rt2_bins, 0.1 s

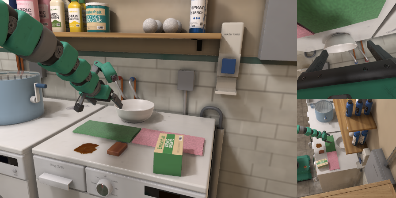R 642 -69 121, 75 0 -66, 1 100 0, 110. Camera -92 -495 374, 91 31 -27, 33 -95 2

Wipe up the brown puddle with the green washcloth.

0 128 128 121 128 128 128 0
